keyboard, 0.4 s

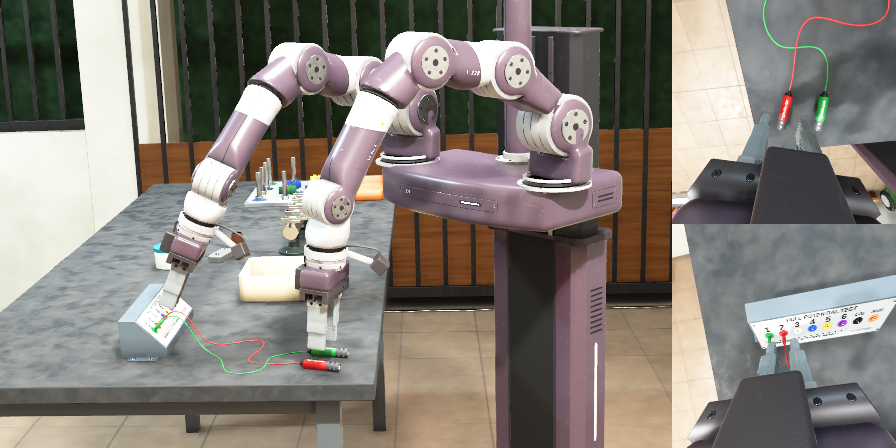R -311 552 1845, -41 91 3, 7 0 100, 19. L -47 586 1704, -9 100 3, 36 0 93, 39. Base. Camera 644, -1 23 97, 100 4 0

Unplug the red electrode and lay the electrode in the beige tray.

R> a11 f30 w1 e1 L> f35 e1
